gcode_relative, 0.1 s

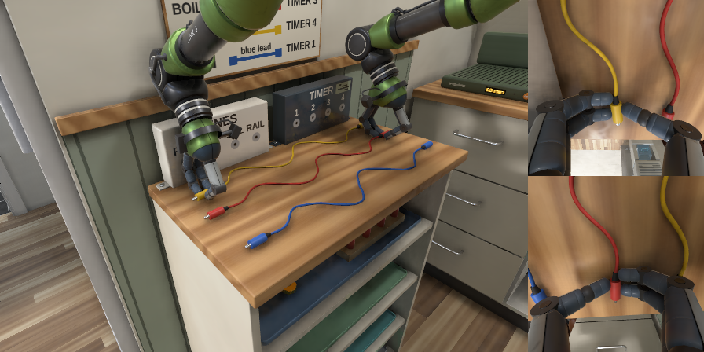R 472 -202 -1, -1 -4 -100, 100 7 -1, 9, tips 0 -15 128, 12 11 130, -12 12 131. L 506 276 0, -1 4 -100, -100 0 1, 10, tips 0 15 128, 12 -12 130, -12 -11 131. Base. Camera 18 466 332, 72 -48 -50, -57 -82 -4

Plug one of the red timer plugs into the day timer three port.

T1 G91 G1 X0.0 Y0.0 Z0.0 A0.0 B0.0 C0.0 S8.3
T1 M100 (thumb) 0.0 -0.7 -1.0
T2 G91 G1 X0.0 Y0.0 Z0.0 A0.0 B0.0 C0.0 S0.0
T2 M100 (thumb) 0.0 -3.1 -3.0
T2 M100 (index) 0.0 1.5 -1.9
T2 M100 (middle) 0.0 1.1 -2.1
